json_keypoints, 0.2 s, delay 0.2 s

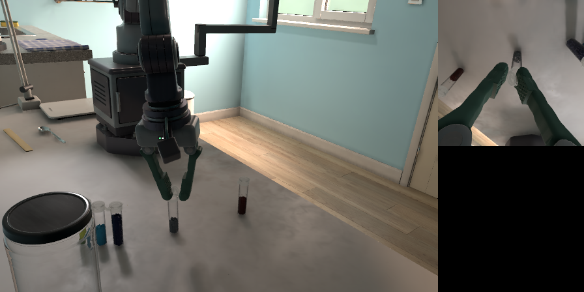R 427 -130 85, -1 13 -99, -67 -73 -9, 11. Camera 868 -379 371, -74 55 -38, 58 81 4
{"arm": {"points": [429.0, -145.5, 204.4, 437.8, -119.0, 86.6, 417.2, -141.5, 84.0]}}

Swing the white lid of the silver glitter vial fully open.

{"arm": {"points": [431.3, -143.0, 201.0, 438.0, -117.4, 83.3, 420.7, -136.2, 81.0]}}
